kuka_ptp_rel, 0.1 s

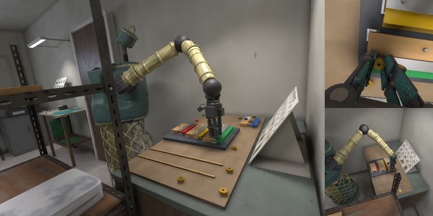R joints 118 -5 -50 100 63 -52 142, 674 -574 83, 1 1 -100, 61 79 1, 21. Torso joints 675. Camera 563 -1425 404, -17 97 -19, 98 15 -12

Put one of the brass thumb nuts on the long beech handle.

PTP_REL {A1 -0.14, A2 -0.17, A3 -0.14, A4 0.00, A5 0.08, A6 0.02, A7 1.24}
GRIP(0.0)
